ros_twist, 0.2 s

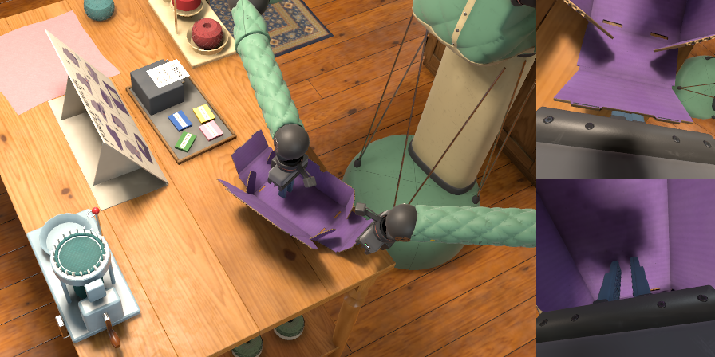R 724 45 15, 0 2 -100, 97 23 0, 16. L 666 274 17, 11 -46 -88, -97 -23 0, 0. Base. Camera 1531 851 1641, -40 -43 -81, -79 61 6

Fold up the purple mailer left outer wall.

right_twist: {linear: {x: -0.001, y: 0.002, z: 0.001}, angular: {x: 0.00, y: 0.00, z: 0.00}}
right_gripper: {position: 0.016}
left_twist: {linear: {x: 0.006, y: -0.036, z: 0.046}, angular: {x: 0.05, y: 0.01, z: 0.00}}
left_gripper: {position: 0.000}
cmd_vel: {linear: {x: 0.000, y: 0.000}, angular: {z: 0.00}}
